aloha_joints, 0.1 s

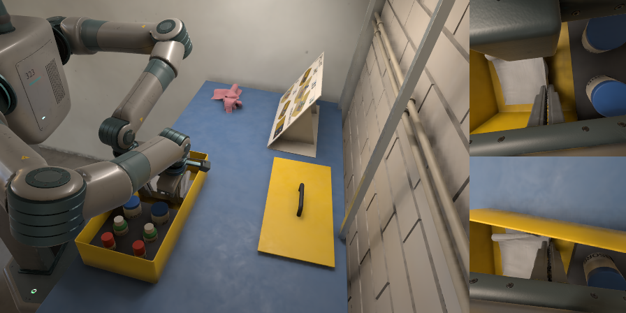R joints 96 43 -110 116 -85 63 81, 518 -156 31, -7 22 -97, -21 -96 -20, 3. L joints 100 -13 -111 103 91 -78 103, 430 -137 31, 15 17 -97, -19 -96 -20, 4. Torso joints 645. Base. Camera 684 -831 765, 1 78 -63, 100 4 6
[1.754, -0.224, -1.939, 1.801, 1.586, -1.358, 1.792, 0.03, 1.673, 0.749, -1.926, 2.019, -1.482, 1.094, 1.415, 0.03, 0.645, 0.000, 0.000, 0.000]

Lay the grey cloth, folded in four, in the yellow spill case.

[1.754, -0.225, -1.939, 1.801, 1.587, -1.358, 1.791, 0.31, 1.673, 0.748, -1.925, 2.016, -1.480, 1.095, 1.412, 0.31, 0.645, 0.000, 0.000, 0.000]
